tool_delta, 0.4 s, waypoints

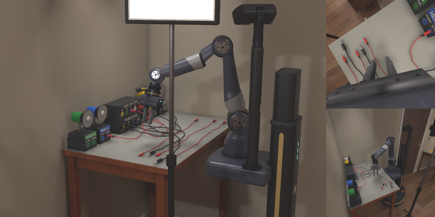R -77 627 2226, -22 95 -23, -75 -1 67, 28. Base. Camera 1563, 0 25 97, 100 0 0

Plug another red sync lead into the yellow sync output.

R567441585510499471500
